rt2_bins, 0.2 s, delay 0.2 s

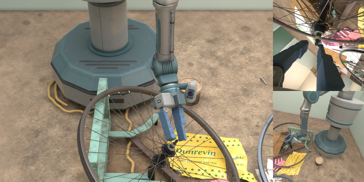R 592 278 253, 81 21 -55, -48 78 -40, 32. Camera 1488 171 1285, -73 -3 -68, -2 100 -2

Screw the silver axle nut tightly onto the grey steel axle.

0 131 126 131 144 137 110 157
